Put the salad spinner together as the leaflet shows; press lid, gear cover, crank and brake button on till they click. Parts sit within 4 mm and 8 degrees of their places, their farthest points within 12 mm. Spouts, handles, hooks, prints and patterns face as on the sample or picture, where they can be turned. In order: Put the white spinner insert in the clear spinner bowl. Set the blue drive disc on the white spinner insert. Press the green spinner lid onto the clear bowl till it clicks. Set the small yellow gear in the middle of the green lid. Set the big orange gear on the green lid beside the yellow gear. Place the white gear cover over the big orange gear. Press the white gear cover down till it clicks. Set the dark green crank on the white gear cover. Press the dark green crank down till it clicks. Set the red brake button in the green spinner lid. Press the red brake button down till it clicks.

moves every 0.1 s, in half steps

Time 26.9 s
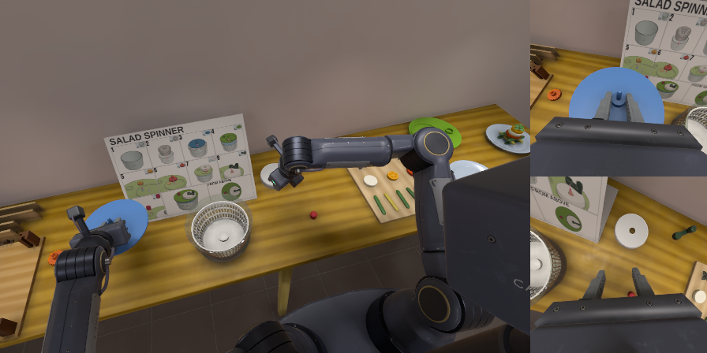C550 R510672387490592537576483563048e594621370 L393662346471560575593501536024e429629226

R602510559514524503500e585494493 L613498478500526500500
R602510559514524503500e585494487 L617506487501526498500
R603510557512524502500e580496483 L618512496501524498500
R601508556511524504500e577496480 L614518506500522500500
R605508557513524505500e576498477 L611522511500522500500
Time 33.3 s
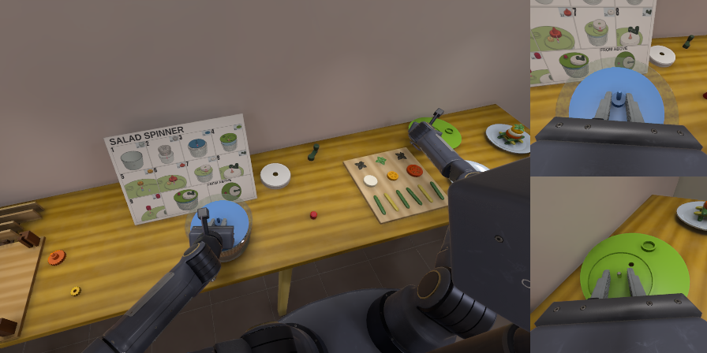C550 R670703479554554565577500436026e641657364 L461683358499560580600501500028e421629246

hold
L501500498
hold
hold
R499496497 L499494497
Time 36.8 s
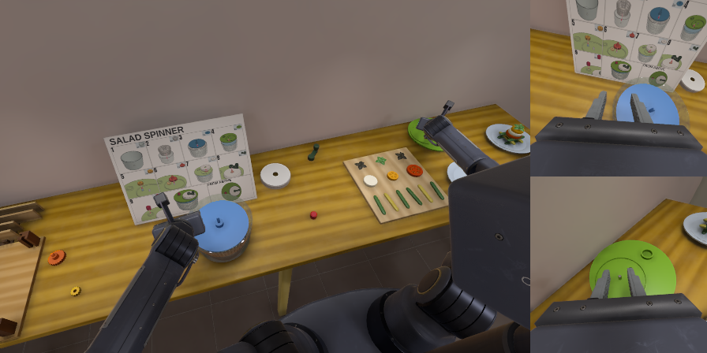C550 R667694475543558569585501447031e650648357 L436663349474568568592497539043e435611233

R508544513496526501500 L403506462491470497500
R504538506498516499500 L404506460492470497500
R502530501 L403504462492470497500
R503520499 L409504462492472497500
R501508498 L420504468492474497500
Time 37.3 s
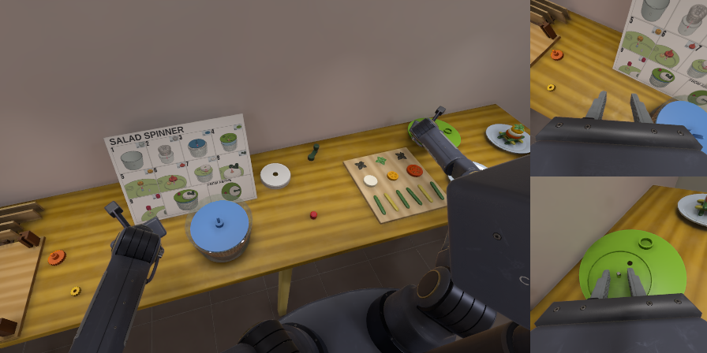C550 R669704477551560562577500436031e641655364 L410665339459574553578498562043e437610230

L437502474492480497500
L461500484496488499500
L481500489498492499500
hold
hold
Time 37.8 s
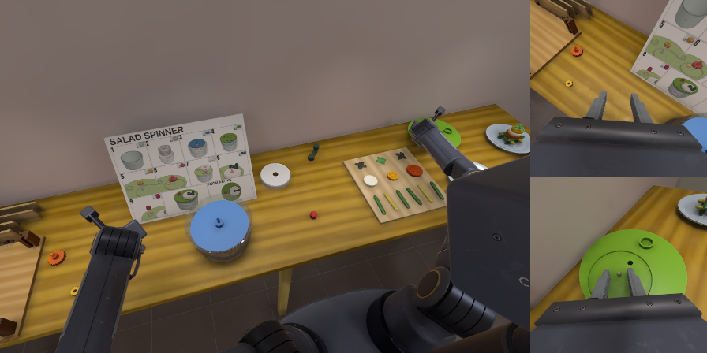C550 R669704477551560562577500436031e641655364 L400666335455577545570500571043e437609232

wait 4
L502498501
hold
hold
hold
R501502498499500502469
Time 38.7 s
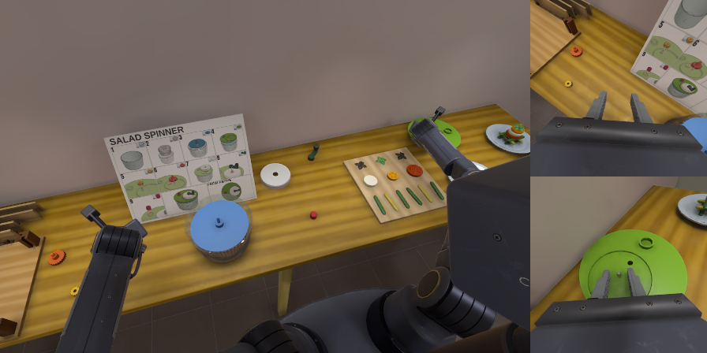C550 R669704477551560562577500436031e641655364 L400665336455577545570500571043e437609232

hold
hold
hold
hold
hold
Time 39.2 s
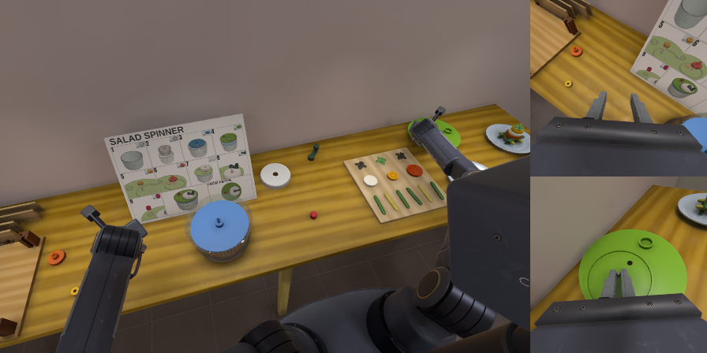C550 R669704477551560562577500436008e641655364 L400665336455577545570500571043e437609232

hold
hold
R499494496 L496502494
R499480496 L488506492500498500500
R501460490500490500500 L474516485500494500500
R498442480501476498500 L458526475500488500500
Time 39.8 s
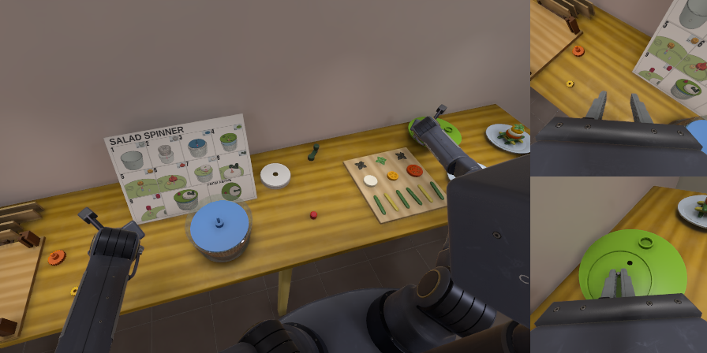C550 R668702477550561562577500437008e644653362 L399666335454577545570500572043e437609232

R494434468501466498500 L442536465500486500500e487522495
R481434462500462500500 L431542461500484500500e483530494
R470438458500460500500 L423546459499482497500e482530498
R460440457500458500500 L421546458499482497500e481530500
R448446454502458501500 L423546459498482499500e480532502
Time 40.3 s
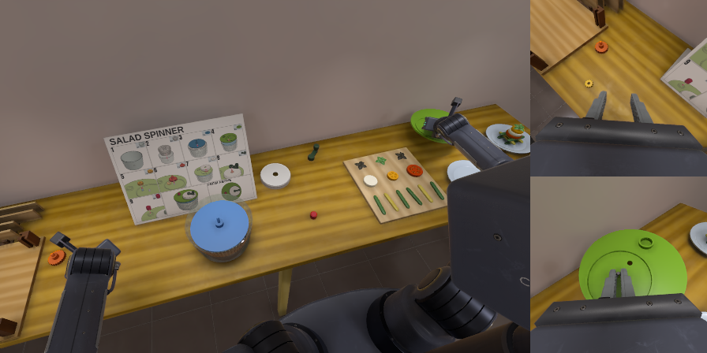C550 R663684467525561576595500469008e660640345 L379679324449578536557499582043e433617230

R437450451502458501500 L424548457498480499500e478536503
R427456447501460498500e531482447 L429544461500482500500
R417458446501458498500e525486452 L434540464500484500500
R409464445500458500500e521490457 L450530472500488500500
R403468443502458501500 L469518481500492500500
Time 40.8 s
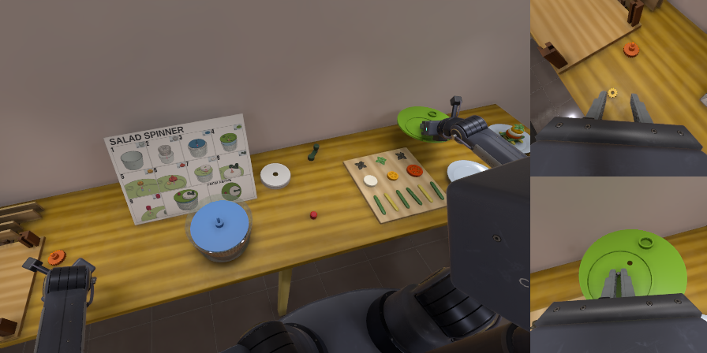C550 R642673453495561579600500507008e668634331 L361691315445579527544500590043e428626231

R404472446502460501500 L485508488500496500500
R403476445500458500500
R403476445500458500500
R409476445501458503500
R405476444501458503500e510532497 L501498498
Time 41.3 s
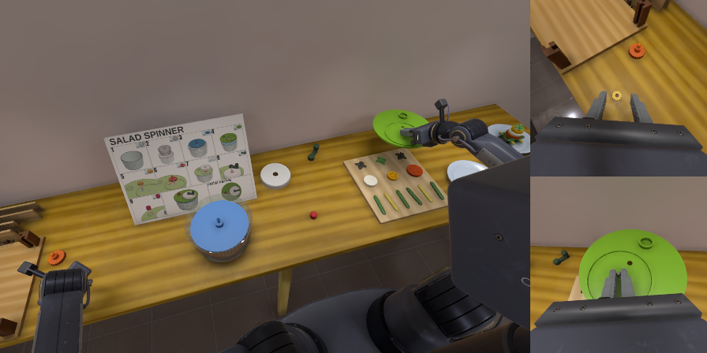C550 R616667438465561572590500544008e671636325 L359692314444579526542500591043e427627231

R410478443502458501500
R408478443500458500500
R410480441500460500500
R409482439502460501500
R412486438502460501500
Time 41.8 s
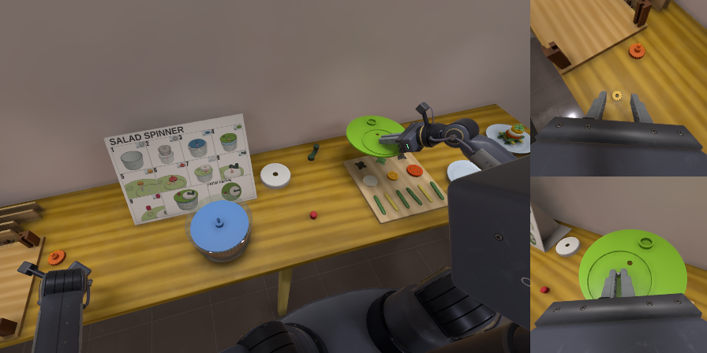C550 R592663423441561553567500574008e671642329 L358692314444579526542500591043e427627231

R413488438499458502500
R415488439499458502500
R420490438502460501500
R422492439502460501500
R425494440499460502500
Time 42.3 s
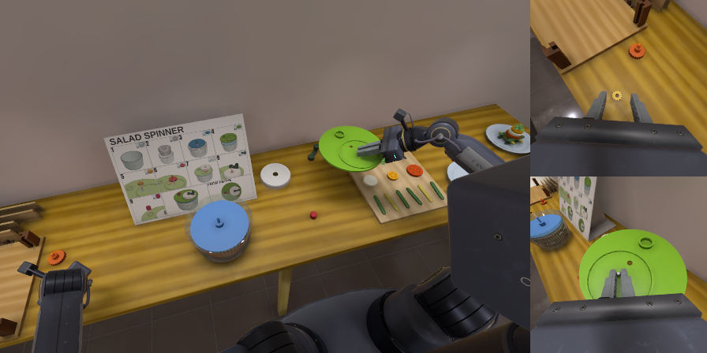C550 R569661406425560527534500594008e666647338 L358692314444579526542500591043e427627231

R426496438499460502500
R426496438500460500500
R427498437502460501500
R427500437501460503500
R429502437499460502500
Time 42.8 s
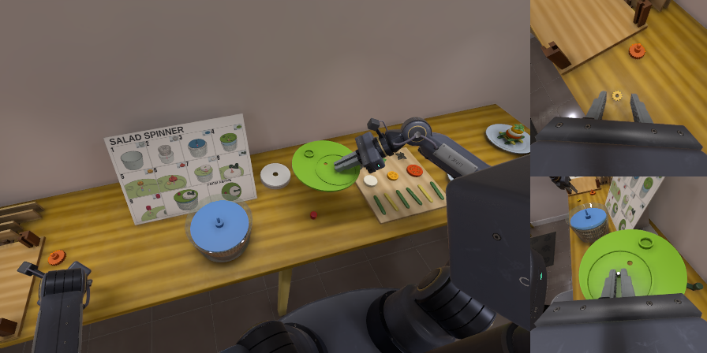C550 R550660391420560500500500600008e657651351 L358692314444579526542500591043e427627231

R429500437500460500500
R431500438500460500500
R431500436499460502500
R431502436499460502500
R433502437501460503500e418516548
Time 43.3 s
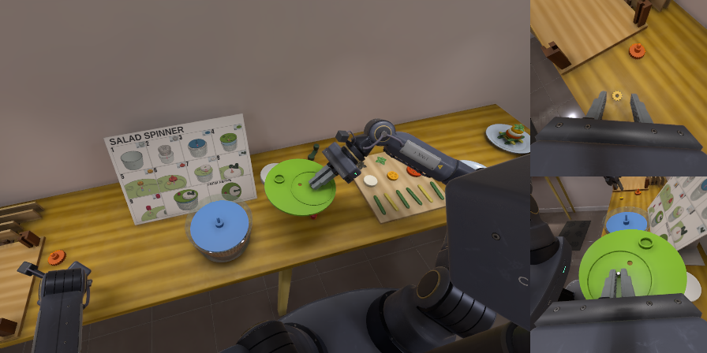C550 R528661372428560466458501591008e639654365 L358692314444579526542500591043e427627231

R432502439501460503500
R433502437499460502500
R434500439500460500500
R438500440502462501500
R441500444501464503500
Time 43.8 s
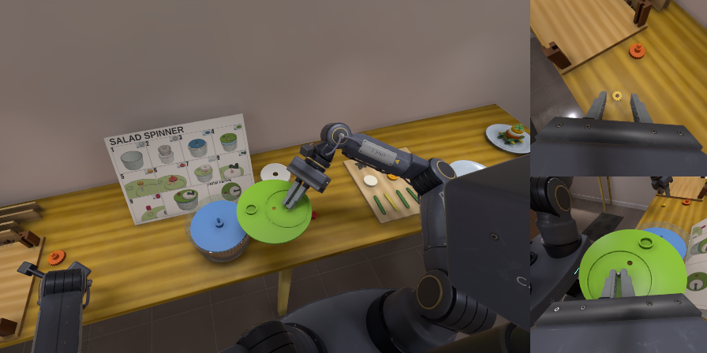C550 R509662356445560442427500568008e613655375 L358692314444579526542500591043e427627231

R452500454499472502500
R468500470499482502500
R485498482499490502500
R496498492499496502500
hold
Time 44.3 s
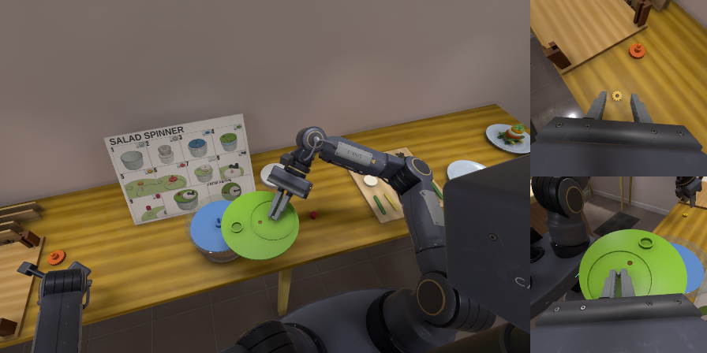C550 R501663348455560433417500556008e600655377 L358692314444579526542500591043e427627231

hold
hold
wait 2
R506498500
hold
hold
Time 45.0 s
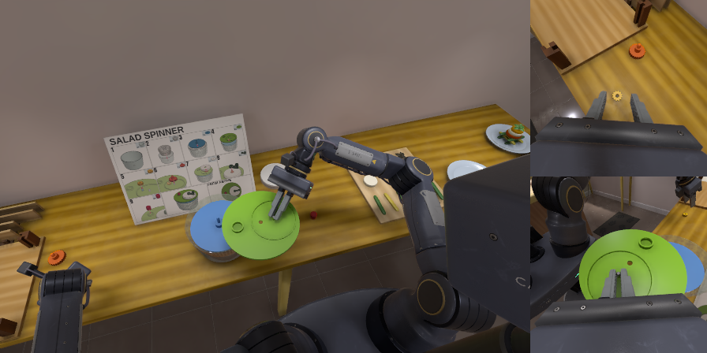C550 R501663349455560433417500556008e600655377 L358692314444579526542500591043e427627231

hold
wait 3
R490498503
R474498508
R446500515500498500500
R424502523
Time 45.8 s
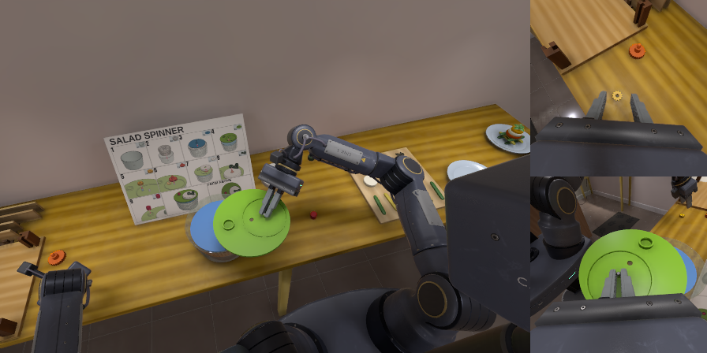C550 R493663352456560433416500555008e594654377 L358692314444579526542500591043e427627231

R406504527
R403506530
R412514527
R430524520
R462530512
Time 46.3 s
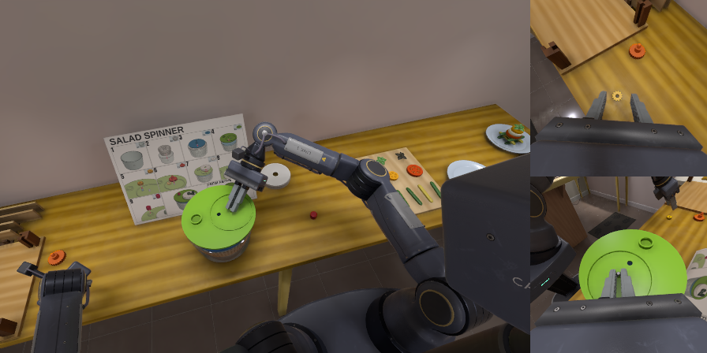C550 R470668358456560433416500555008e569652373 L358692314444579526542500591043e427627231

R488530504
R502526501
R503522499
R503522499
R503520499
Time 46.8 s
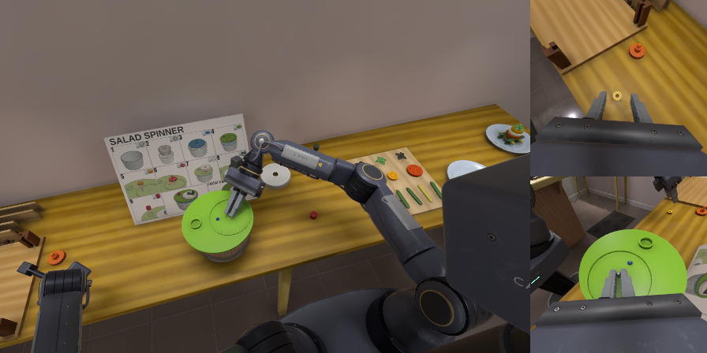C550 R469675359456560433416500555008e567656372 L358692314444579526542500591043e427627231

hold
hold
hold
R503512499 L497506501
R502524501 L495514502
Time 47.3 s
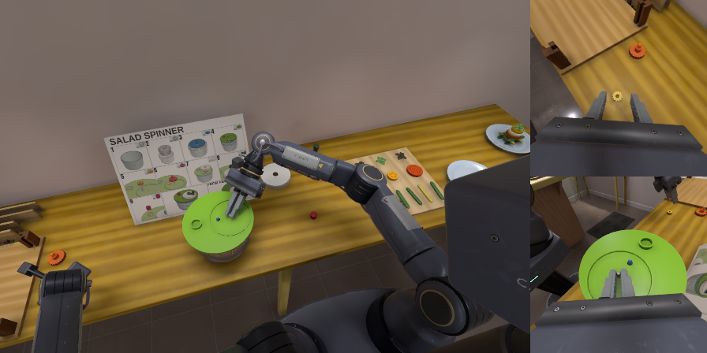C550 R469676359455559433416499555008e568657372 L358693314444579526542500591043e427627231

R502534501 L487530506
R501542503 L482544509500498500500
R501546503 L482550509
L492544506
R501538503 L497534503
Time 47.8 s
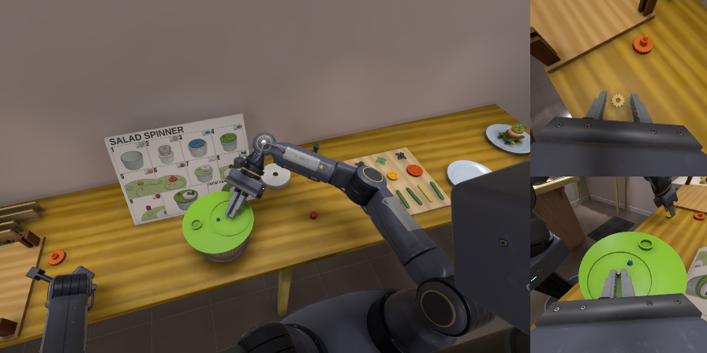C550 R469676359454556431416499555008e568659372 L354705315444579526541500591043e423635235

R502526501 L499522502
R502514501 L501508503
R503504499 L502500501
R503502499
hold
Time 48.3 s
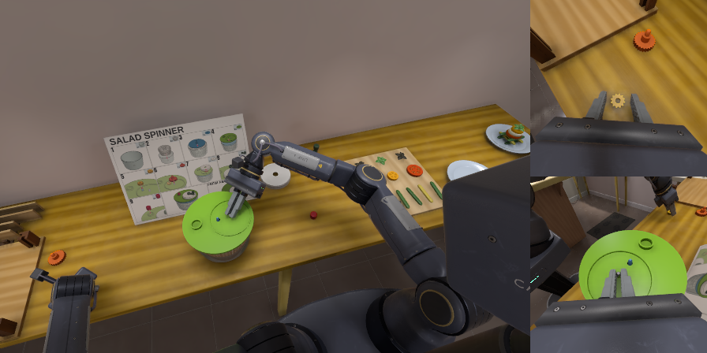C550 R469676359456559432416500555008e568658372 L354707316444579526541500591043e422636235

L503496497
hold
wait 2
R503502499503500499515 L503498499500500500475
hold
hold
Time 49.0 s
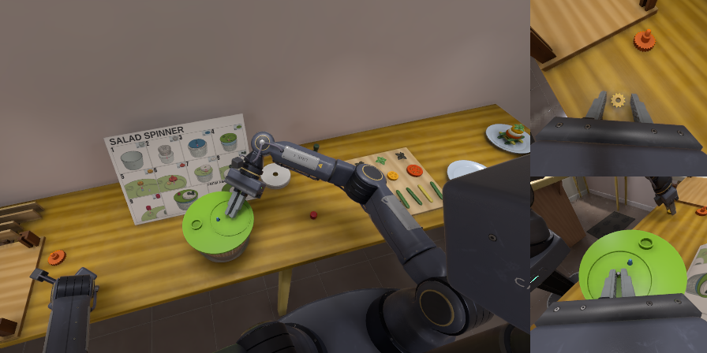C550 R469676359456559433416500555015e568657372 L354707315444579526541500591042e422636235

hold
hold
hold
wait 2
R503490499500500500540 L503486499
R503476499501502498540 L503470499499502502500
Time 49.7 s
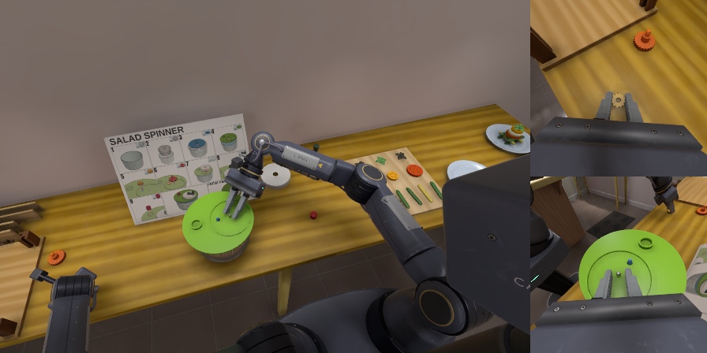C550 R469676359456559433416500555023e568657372 L354706316444579526541500591022e423636235

R503464499501508496540 L509446503499512502500e510480491
R505462504500516494540 L519428507500520500500e517472482
R514470515499526489540 L540418514500528500500e522464480
R521480526501530485540 L562422523500530500500
R525490532501532484540 L581434530500530500500
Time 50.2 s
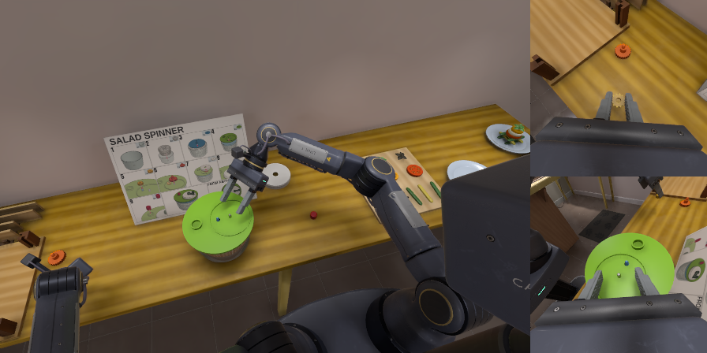C550 R471668362450564441428506569066e573650374 L362688319450579536558501581022e428626230

R527498533501534484540 L588448533501528498500
R527502533499534485530 L592462534501524498500e517478489
R528500535499532485500 L600470535500524500500e515480493
R528504535501532485500 L600476535500524500500e514480496
R528506535501532484500 L602478535501524498500e511482499
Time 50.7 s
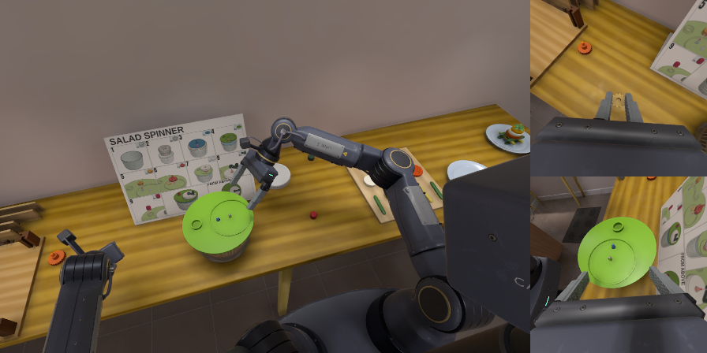C550 R477668371445571456451515586110e584644375 L384679327459579545574501567022e433618227

R529506533501532484500 L603478538500524500500e507484505
R529506533501532485500 L600480537500524500500
R531508534501534485500 L602478535501524498500
R531510534501532484500 L600478535501524498500
R531512534501532484500 L600480535500524500500
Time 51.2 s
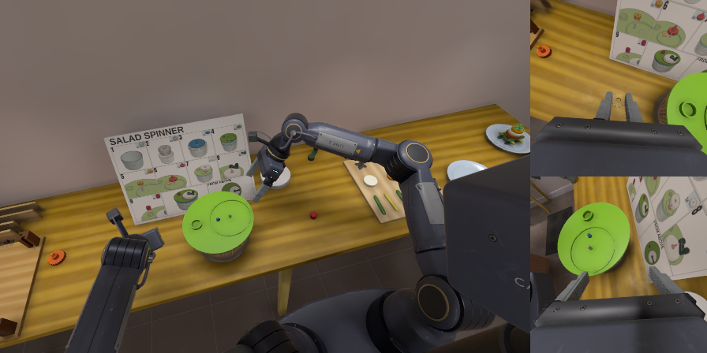C550 R486671382446581476486519597110e592637375 L415673339472579554589500546022e435614230

R529512533501532485500 L600480535500524500500
R531514534501532485500 L603478533500524500500
R531516532500532483500 L603478533500524500500
R531518532500534483500 L595480531503524499500
R531518532501534485500 L582484526503520499500
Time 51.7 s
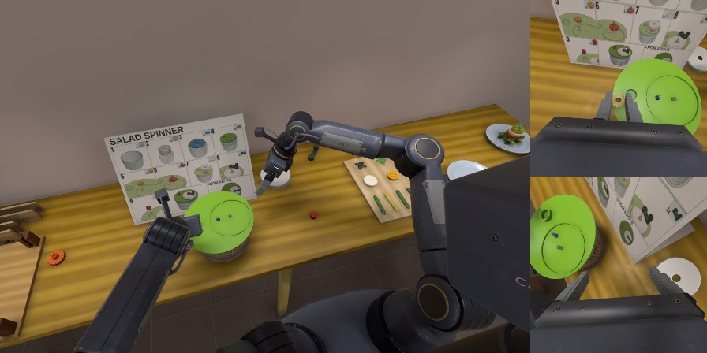C550 R492675390453588490516520597110e595630373 L439668347483579559596501528022e434609238

R531518532501532485500 L557488518500514500500
R531520532501530484500e497490497 L535490510500508500500
R531522532501532484500 L518494504
R532524530501534484500 L506498500
R532522530501532484500
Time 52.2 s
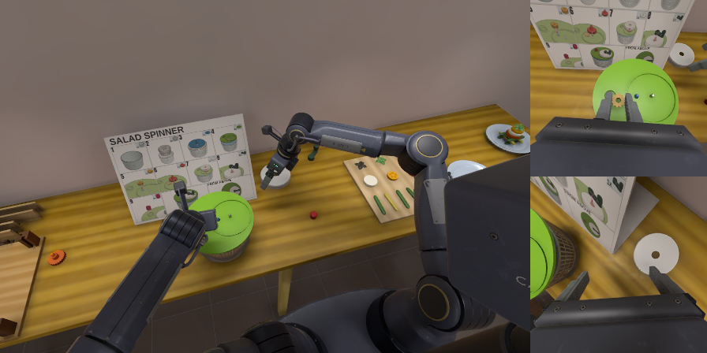C550 R501682400467594505551513585110e595626372 L450666351488579560598500519022e434607242

R532524530501532484500
R534528531501532484500
R532528530501532485500 L503498499
R531528528501530485500
R526522522500526487500
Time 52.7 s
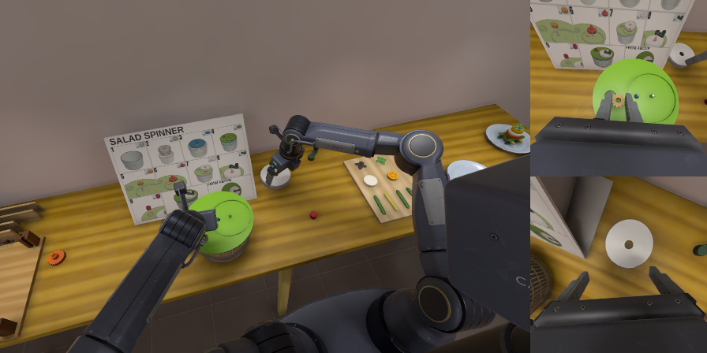C550 R510689409484598513575503566110e591625371 L450666351488579560598500519022e434607242

R520516515499518491500
R514510509499512496500
R508504503
hold
hold
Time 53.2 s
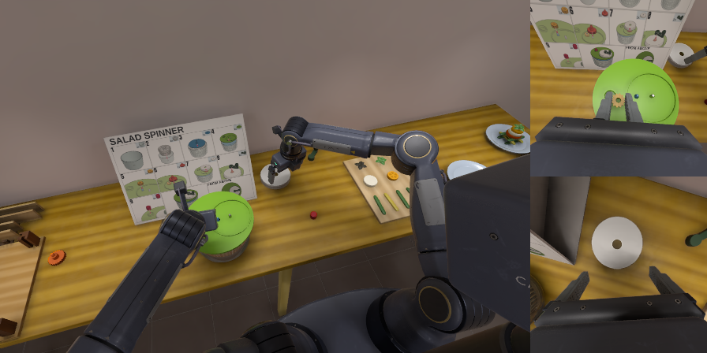C550 R512692412490599514582500558110e589626371 L450666351488579560598500519022e434607242

L511500504
L523502512
L538504524
L551508530e509470558
L543518523500502500500e508478551
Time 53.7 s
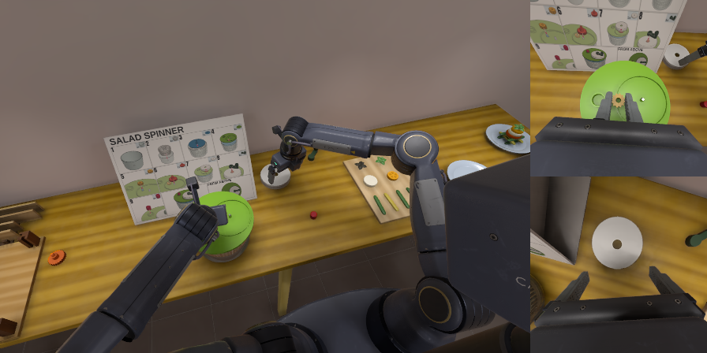C550 R512692412490599514581500558110e589626371 L457667356488579560598500519022e436601251

L525528513e504488537
L509528503
L504524499
L503520497
L503516499
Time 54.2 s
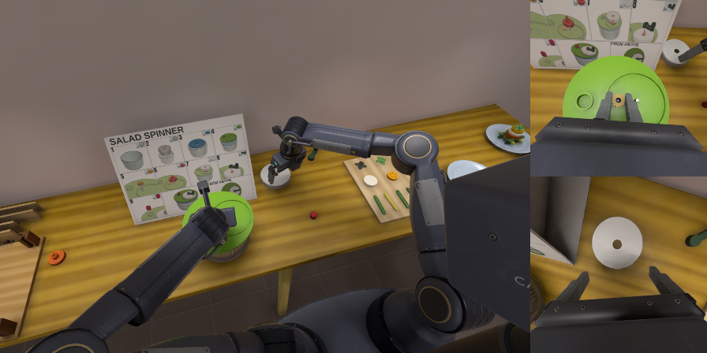C550 R512692412490599514581500558110e590626371 L460675358489579560598500518022e436600257

L501510498
hold
R503498499501500498500
hold
hold
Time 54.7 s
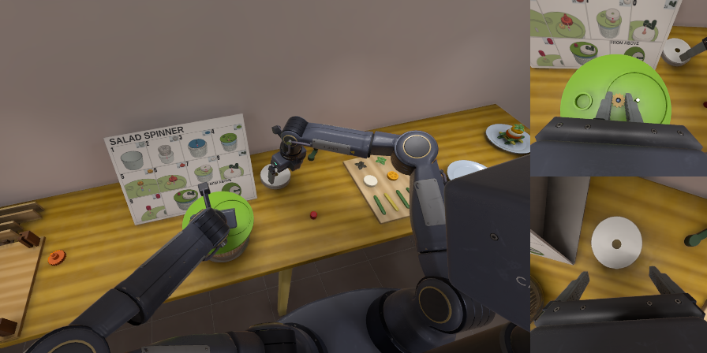C550 R513692412491599514581500558110e589626371 L460676358489579561598500518022e436600257

L501500496500498500510
hold
hold
hold
L501496498
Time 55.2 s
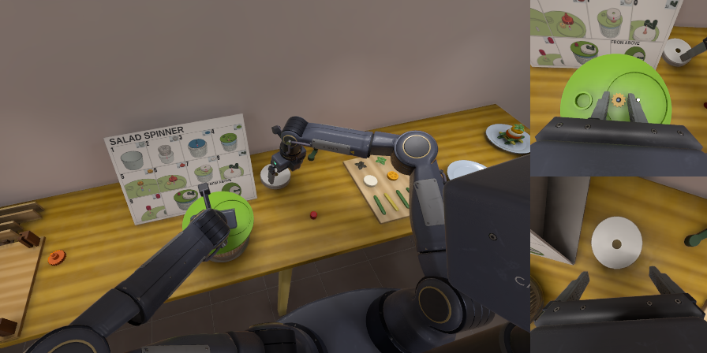C550 R512692412491599514581500558110e589626371 L460676358489579561598500519032e436600257

L501486498
L497472497
L478460497499492502500
L451456494501484503500
L422474488502480501500
